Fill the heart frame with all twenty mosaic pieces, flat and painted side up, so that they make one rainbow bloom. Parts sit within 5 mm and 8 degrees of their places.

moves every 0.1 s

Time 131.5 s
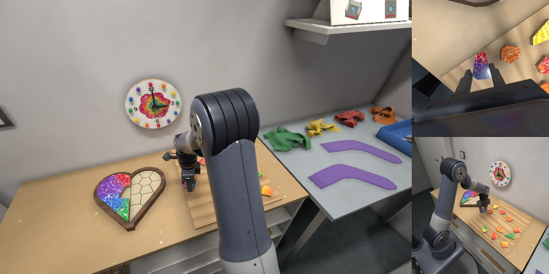C540 R482661368501600500501500600041e509544313

R441500496500533500500
R440500496500533501500
R439500496501534501500
R441500496501534500500
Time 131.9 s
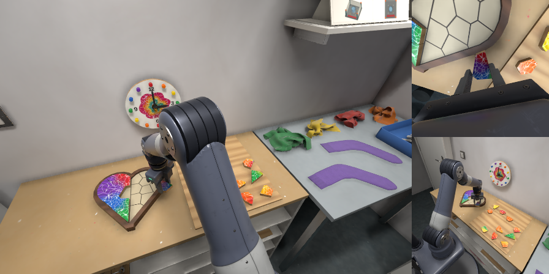C540 R459661367500600500544500590041e496548314

R441500496500533500500
R442500496500533501500
R446500497501532501500
R452501497501528501500
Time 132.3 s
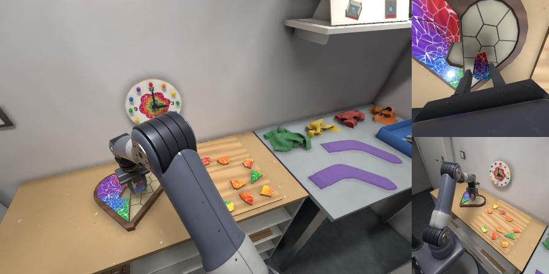C540 R433661365501600500581499558041e483557315

R459503497500524501500
R469505498500520501500
R478506499500514500500
R487504499500508500500
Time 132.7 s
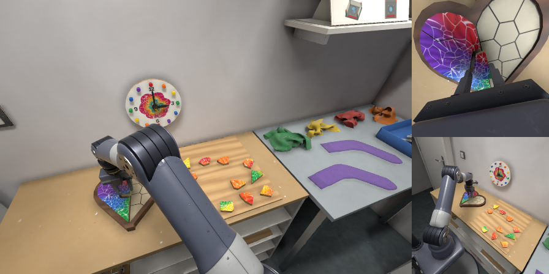C540 R418663364500600500595500531041e474564315

R494502499500505500500
hold
hold
R501499500
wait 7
R502498499
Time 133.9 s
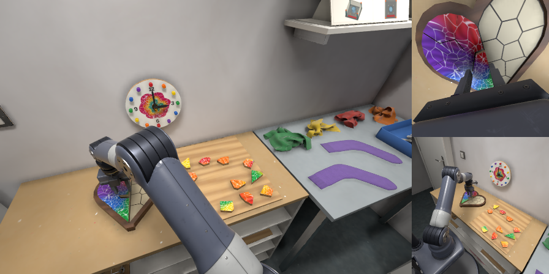C540 R416664364501600500596500527041e473566316

hold
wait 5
R502500500
hold
R502501500
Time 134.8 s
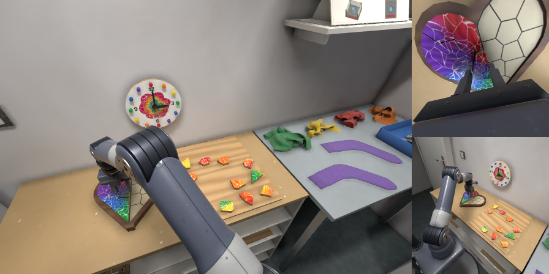C540 R417664364501600500596500527041e473566316

R502503500
R502505500
R501506499501500501500
R501505499
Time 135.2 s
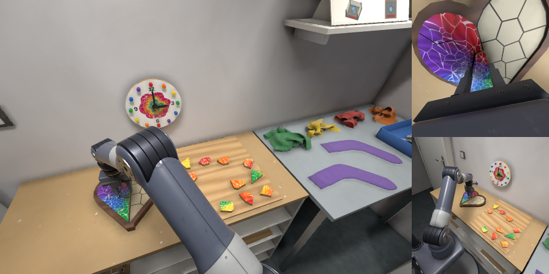C540 R417667364500600500596500527041e473566316

R501503500
R500502500
R498501499
R498500499
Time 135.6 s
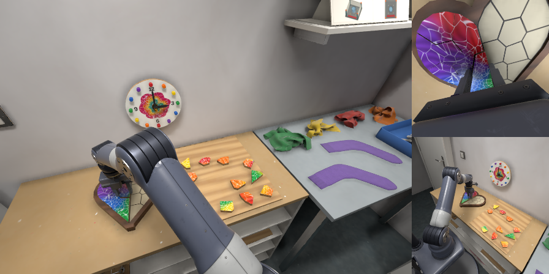C540 R416668364500600500596500527041e472567316

hold
hold
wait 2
R501499499500500500510
R501499499500500500507
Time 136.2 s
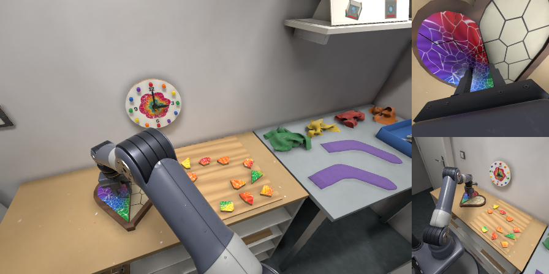C540 R416668364500600500596500527041e472568316

hold
hold
R501498500
R501496500
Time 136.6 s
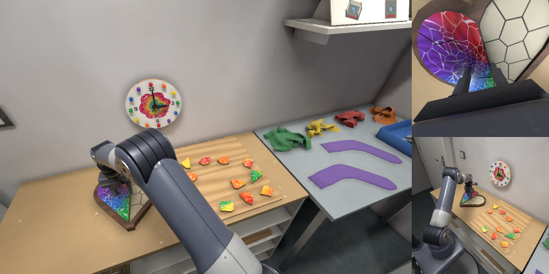C540 R416668364500600500596500527048e472568316

R503492500
R507488501500501500500
R516488502500504500517
R528490505500507500500
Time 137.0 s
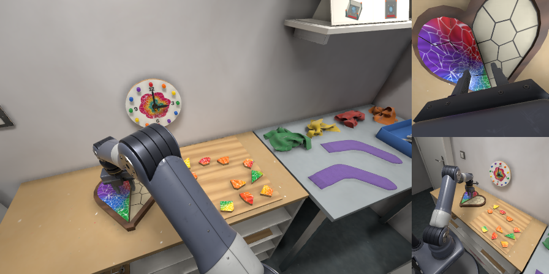C540 R419664364500600500597500525049e475564316

R541494508500509500500
R552497510500511500500
R558498511500513500500
R560498511500514500500
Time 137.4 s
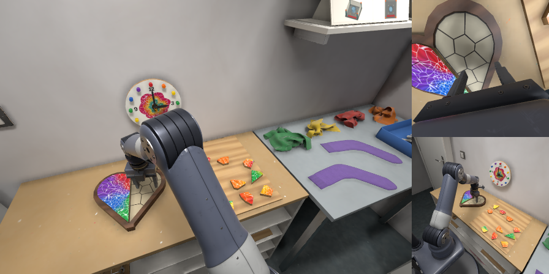C540 R443663370500600500600500506065e486556317

R561499511500514500500
R562499511500514500500
R562499511500514500500
R560499511500513499500
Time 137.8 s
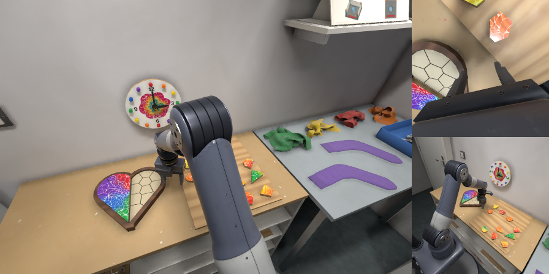C540 R470663375499600500599501484065e500550318

R562499512500514499500
R561499512500514500500
R561500511500514500500
R560499511500513499500
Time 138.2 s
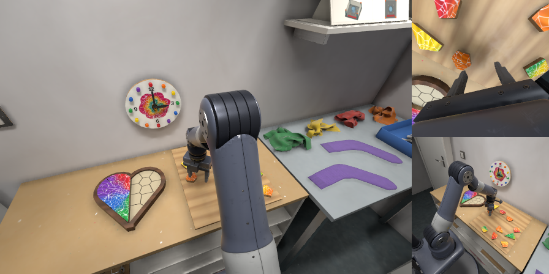C540 R493663380499600500594501466065e512547320

R561499512500514499500
R561500512500514500500
R559500512500513500500
R560500512500514499500
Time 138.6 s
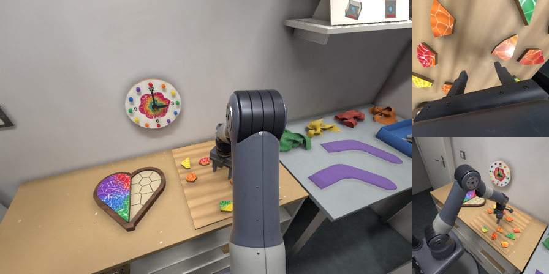C540 R523663386499600500584501445065e525548323

R560500511500514499500
R557499511500513499500
R551501510500512499500
R545503509501511499500
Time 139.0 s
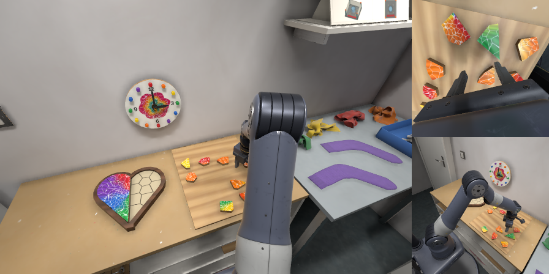C540 R544663391500600500573500431065e536551326

R537504507501509500500
R528505505500507500500
R519505503500505500500
R510504502
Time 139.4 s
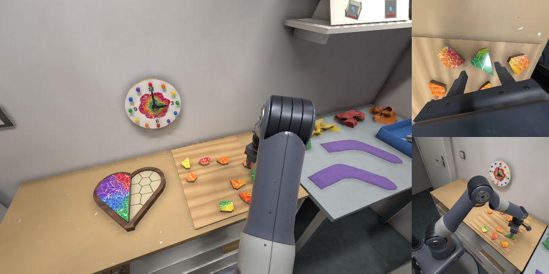C540 R558665393499600500564500423065e543554329

R505501501500501499500
hold
hold
R499500499
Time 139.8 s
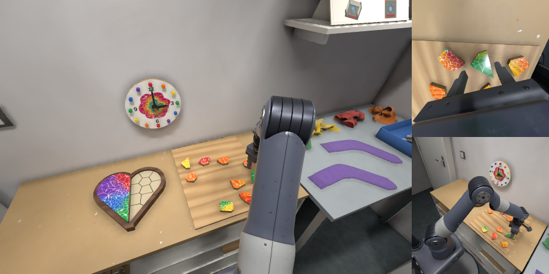C540 R559666394500600500564500423065e543555330

hold
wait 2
R499500499
hold
hold
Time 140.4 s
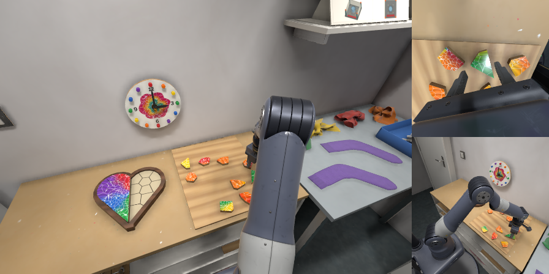C540 R558666394500600500564500423065e543555330

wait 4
R500500499500498500500
R501501500501497500500
R502504500501496500500
R503506500500495500500
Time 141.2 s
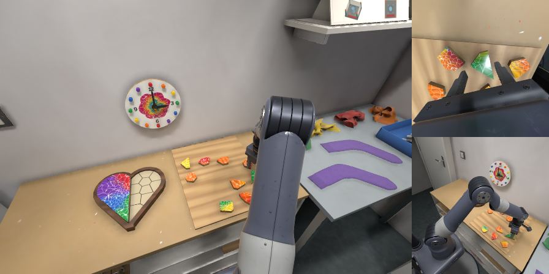C540 R559667394500600501567500425065e543555330

R502507500500496500500
R501508500500498500500
R500508499
R500506499
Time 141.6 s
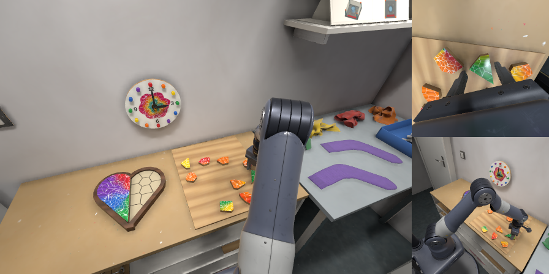C540 R560670394500600500569500428065e544557332

R500504499
R500502499
hold
hold
R500499500500500500460
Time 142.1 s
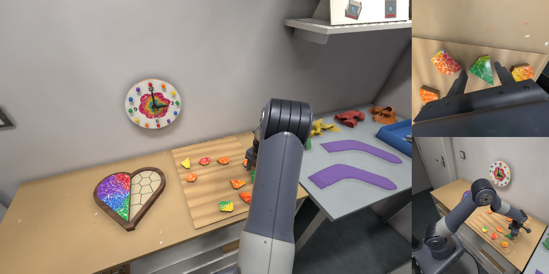C540 R560672394500600500569500428065e544558332

R500499500500500500460
R500500499500500500460
R500500499500500500460
R500499499500500500490
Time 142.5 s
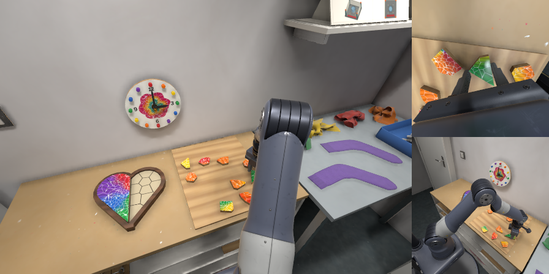C540 R560672394500600500569500428049e544558332

R500499499500500500490
R500499499500500500490
R500497499500500500490
R500493500
R500489500
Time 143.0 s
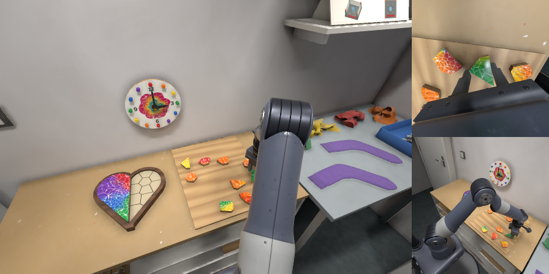C540 R560670394500600500569500428048e544557332

R500487499
R500487499
R500489499
R500492500
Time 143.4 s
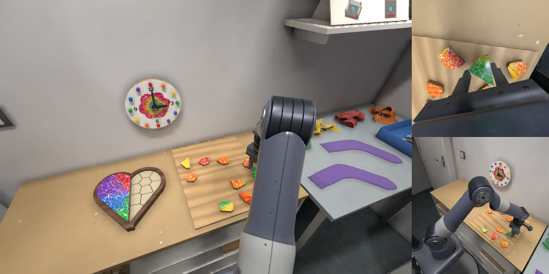C540 R560665394500600500569500428048e543555330

R500496499
R500498499
hold
hold
R496498498
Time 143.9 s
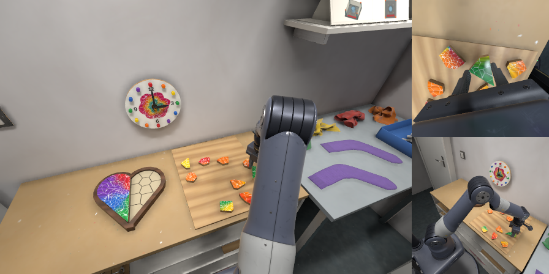C540 R560664394500600500569500428048e543554329

R489495496500499500500
R477492491500497500500
R465491487501496500500
R454493484500496500500
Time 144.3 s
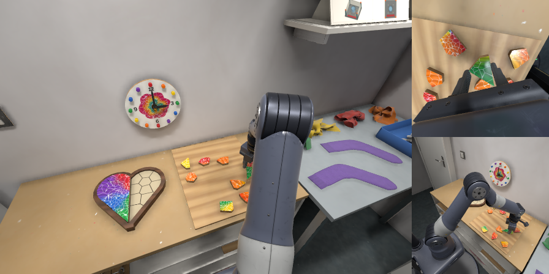C540 R552662391500600500572500430048e538550325

R446495481500495500500
R441497479500494501500
R441498479500494501500
R440499479500495500500
